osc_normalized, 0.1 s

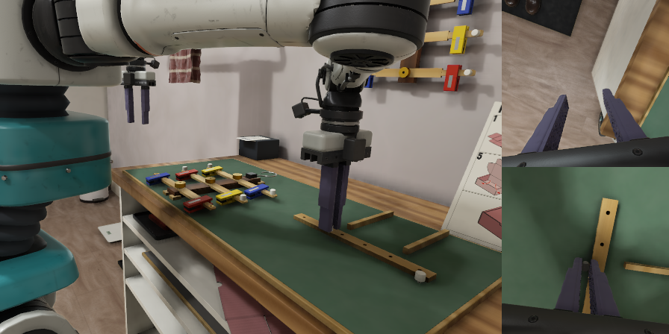R 370 -412 43, 0 0 -100, 97 -25 0, 12. L 523 412 140, 0 0 -100, 24 -97 0, 54. Base. Camera -180 -663 279, 76 61 -23, 63 -78 4

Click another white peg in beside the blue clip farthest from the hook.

[0.000, 0.111, 0.087, 0.000, 0.000, 0.000, 1.00, 0.000, 0.000, 0.000, 0.000, 0.000, 0.000, 0.15, 0.000, 0.000, 0.000]
